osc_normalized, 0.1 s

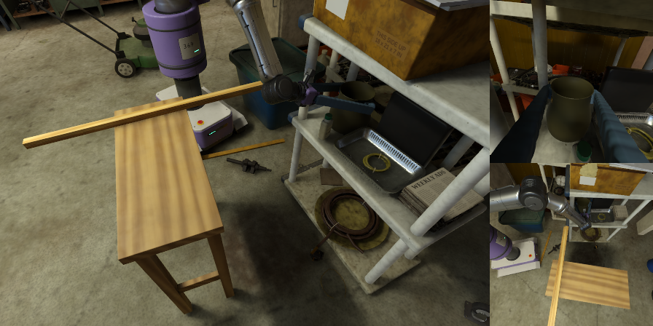R 1001 262 666, 26 89 -37, 96 -28 0, 138. Camera 1433 -682 1351, -52 40 -76, 65 76 -4

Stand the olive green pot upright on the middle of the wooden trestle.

[0.000, 0.000, 0.000, 0.000, 0.000, 0.000, -0.16]
